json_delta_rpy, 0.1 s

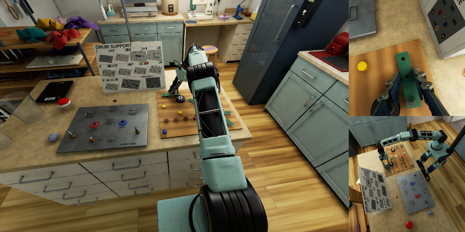R 715 34 40, 0 47 -88, 100 0 0, 29. Base. Camera -1 123 611, 66 -10 -75, -15 -99 0

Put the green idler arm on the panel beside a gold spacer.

{"arm": {"position": {"x": -9.1, "y": 11.6, "z": 10.7}, "grip": 0.15}}
